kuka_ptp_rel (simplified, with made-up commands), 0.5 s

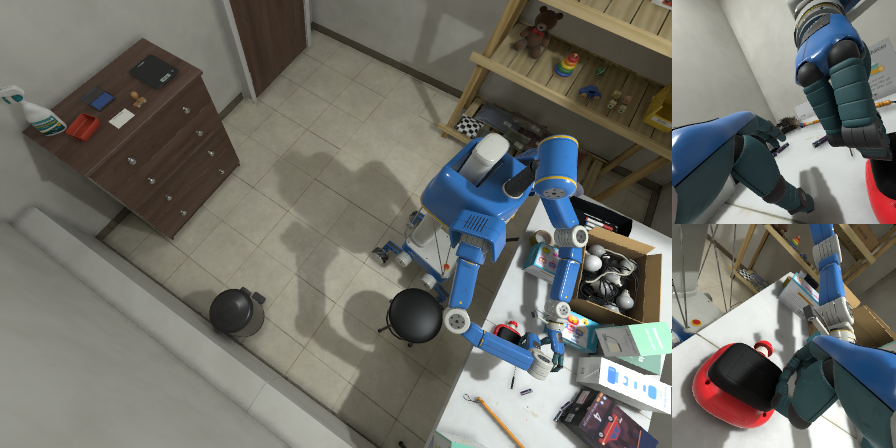R joints 31 59 -23 87 101 -88 -74, 522 -305 55, -1 0 -100, -8 100 0, 0, tips 18 39 106, 20 52 108, 7 43 65. L joints 66 5 -76 58 -10 -11 99, 627 -288 50, 20 -62 -76, -66 49 -57, 85, tips 15 3 124, 21 -97 125, 4 -97 125. Torso joints 506. Base. Camera -11 -936 1531, -26 28 -92, 70 71 2

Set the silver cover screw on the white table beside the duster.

R: PTP_REL {A1 0.79, A2 0.78, A3 0.73, A4 0.79, A5 0.87, A6 -1.08, A7 1.28}
L: PTP_REL {A1 0.00, A2 -0.02, A3 0.01, A4 -0.05, A5 -0.01, A6 0.03, A7 0.00}
